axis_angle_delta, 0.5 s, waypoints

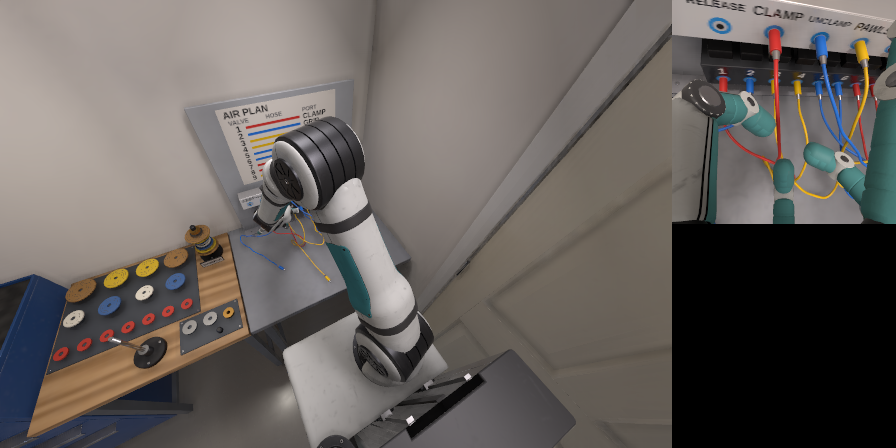R 668 69 213, 69 -25 -68, -63 -66 -40, 33, tips 0 -25 132, 110 -35 132, 14 20 133, -15 20 132, -113 -36 129. Base. Camera 11 153 880, 57 -29 -77, -45 -89 0

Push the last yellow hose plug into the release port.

position: -7.0 -2.8 -2.9; rotation: -0.32 0.37 0.87 42.3; gripper: 3.3; thumb: 0.0 0.0 0.0; index: 0.3 -0.1 -0.4; middle: 0.0 0.0 0.0; ring: 0.0 0.0 0.0; little: 0.0 0.0 0.0
base: 0.0 0.0 0.0
